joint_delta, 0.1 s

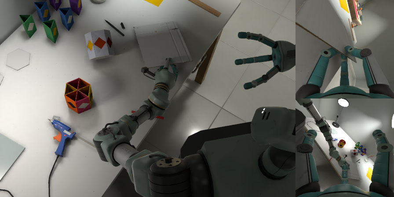R joints 32 34 -3 137 -103 86 -127, 365 -80 461, 14 97 -19, 99 -14 -1, 142, tips 0 -82 147, 71 41 147, -71 41 147. L joints 38 24 -77 76 -41 -32 -62, 631 39 66, 86 -43 -27, 30 0 96, 0, tips 0 8 146, 5 -4 145, -5 -4 145. Torso joints 438. Camera -145 352 1375, 43 -13 -89, -20 -98 5

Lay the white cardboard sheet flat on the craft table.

L501500497501511494493533t500479486i476515479m525515477
